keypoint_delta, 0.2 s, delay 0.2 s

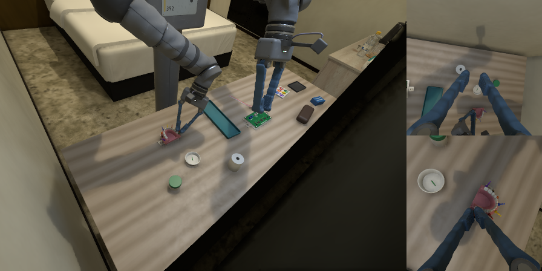R -1 562 514, -30 89 -36, -95 -22 24, 1. L 212 302 392, 6 91 -40, -78 -21 -59, 22. Camera 609, 12 75 65, 99 -16 0

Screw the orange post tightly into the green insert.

R501497502511502497491498502 L500500500
